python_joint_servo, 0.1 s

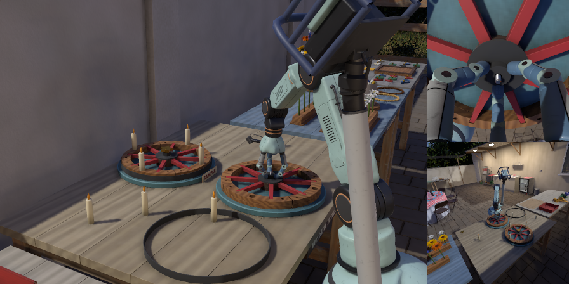R joints 41 15 106 10 51 73, 339 -294 72, 1 0 -100, -49 -87 -1, 29, tips 0 -21 146, 19 12 146, -20 12 146. Torso joints 158. Base. Camera -212 1168 753, 45 -83 -34, -88 -48 1
arm.servo_j([0.715, 0.257, 1.848, 0.178, 0.884, 1.270])
arm.gripper.move(0.029)
arm.move_thumb(0.000, -0.021, 0.146)
arm.move_index(0.019, 0.012, 0.146)
arm.move_middle(-0.020, 0.012, 0.146)
torso.move(0.158)
base.move(0.000, 0.000, 0.000)

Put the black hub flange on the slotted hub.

arm.servo_j([0.717, 0.258, 1.850, 0.179, 0.881, 1.276])
arm.gripper.move(0.014)
arm.move_thumb(0.000, -0.019, 0.145)
arm.move_index(0.016, 0.010, 0.145)
arm.move_middle(-0.017, 0.011, 0.145)
